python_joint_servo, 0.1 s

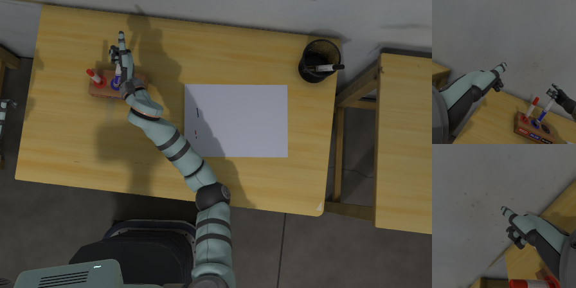R joints 60 11 -23 84 22 -43 143, 703 57 201, 43 90 11, 84 -35 -41, 0, tips 55 80 67, 19 39 48, 4 38 45. L joints 17 64 2 134 48 -48 120, 528 232 209, 47 -80 -37, -88 -47 -9, 0, tips 54 -80 67, 19 -68 89, 4 -71 93. Torso joints 147. Base. Camera 362 -246 1398, 9 1 -100, 3 -100 0
right.servo_j([1.044, 0.196, -0.407, 1.460, 0.388, -0.756, 2.489])
right.gripper.move(0.000)
right.move_thumb(0.055, 0.080, 0.067)
right.move_index(0.019, 0.039, 0.048)
right.move_middle(0.004, 0.038, 0.045)
left.servo_j([0.293, 1.112, 0.031, 2.339, 0.843, -0.843, 2.090])
left.gripper.move(0.000)
left.move_thumb(0.054, -0.080, 0.067)
left.move_index(0.019, -0.068, 0.089)
left.move_middle(0.004, -0.071, 0.093)
torso.move(0.147)
base.move(0.000, 0.000, 0.000)

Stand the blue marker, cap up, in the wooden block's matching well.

right.servo_j([1.029, 0.188, -0.402, 1.445, 0.368, -0.722, 2.486])
right.move_thumb(0.054, 0.081, 0.067)
right.move_index(0.019, 0.043, 0.046)
right.move_middle(0.004, 0.043, 0.043)
left.move_thumb(0.055, -0.081, 0.067)
